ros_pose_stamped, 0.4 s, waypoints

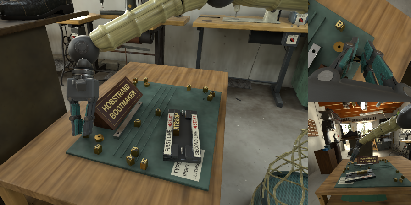R 916 296 51, -10 49 -87, 98 19 0, 17. Base. Camera 585 729 432, 22 -84 -50, -97 -25 0
pose: {position: {x: 0.9161, y: 0.2959, z: 0.0513}, orientation: {x: -0.615, y: -0.745, z: -0.164, w: 0.201}}
gripper: {position: 0.0171}
base: {forward: 0.0000, left: 0.0000, turn_left: 0.000}

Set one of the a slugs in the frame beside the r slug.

pose: {position: {x: 0.9088, y: 0.2953, z: 0.0780}, orientation: {x: -0.615, y: -0.745, z: -0.164, w: 0.200}}
gripper: {position: 0.0122}
base: {forward: 0.0001, left: 0.0000, turn_left: 0.001}
